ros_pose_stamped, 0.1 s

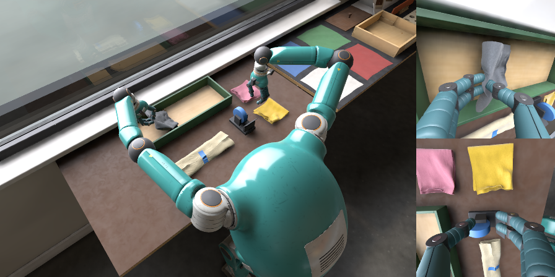R 433 -328 161, 0 1 -100, -100 0 0, 36, tips 0 -27 146, 12 26 147, -12 26 147. L 698 101 87, 0 -41 -91, 0 -91 41, 0, tips 0 7 143, 12 -9 145, -12 -9 145. Base. Camera -185 440 1119, 48 -37 -80, -63 -78 -2
right_pose: {position: {x: 0.4330, y: -0.3277, z: 0.1611}, orientation: {x: -0.709, y: 0.705, z: 0.002, w: 0.002}}
right_gripper: {position: 0.0356}
right_thumb: {thumb_x: 0.0000, thumb_y: -0.0265, thumb_z: 0.1459}
right_index: {index_x: 0.0115, index_y: 0.0261, index_z: 0.1468}
right_middle: {middle_x: -0.0115, middle_y: 0.0262, middle_z: 0.1468}
left_pose: {position: {x: 0.6976, y: 0.1007, z: 0.0874}, orientation: {x: 0.977, y: -0.002, z: -0.001, w: 0.211}}
left_gripper: {position: 0.0000}
left_thumb: {thumb_x: 0.0000, thumb_y: 0.0075, thumb_z: 0.1434}
left_index: {index_x: 0.0115, index_y: -0.0089, index_z: 0.1453}
left_middle: {middle_x: -0.0115, middle_y: -0.0085, middle_z: 0.1449}
base: {forward: 0.0000, left: 0.0000, turn_left: 0.000}

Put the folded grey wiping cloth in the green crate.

right_pose: {position: {x: 0.4330, y: -0.3276, z: 0.1612}, orientation: {x: -0.709, y: 0.705, z: 0.002, w: 0.002}}
right_gripper: {position: 0.0357}
right_thumb: {thumb_x: 0.0000, thumb_y: -0.0266, thumb_z: 0.1459}
right_index: {index_x: 0.0115, index_y: 0.0262, index_z: 0.1468}
left_pose: {position: {x: 0.6970, y: 0.1016, z: 0.0853}, orientation: {x: 0.979, y: -0.002, z: 0.000, w: 0.205}}
left_thumb: {thumb_x: 0.0000, thumb_y: -0.0019, thumb_z: 0.1389}
left_index: {index_x: 0.0115, index_y: -0.0012, index_z: 0.1422}
left_middle: {middle_x: -0.0115, middle_y: -0.0012, middle_z: 0.1422}
base: {forward: 0.0000, left: 0.0001, turn_left: 0.000}
